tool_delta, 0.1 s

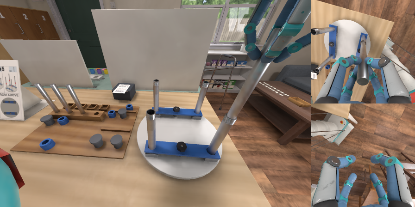R 456 -13 -112, 0 100 0, 85 0 -52, 47, tips 0 -30 123, 29 0 123, 0 30 123, -30 0 123. L 187 35 189, -1 100 1, 82 2 -58, 13, tips 0 13 123, 14 0 123, 0 -13 123, -13 0 123. Base. Head 32 36. Camera 1173, 0 59 81, 100 0 0

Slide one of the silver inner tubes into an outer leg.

R500500500500500500499i500500500m500500500r500500500 L500500506500500500487t500485491i483500491m501524485r519500489 B500500500
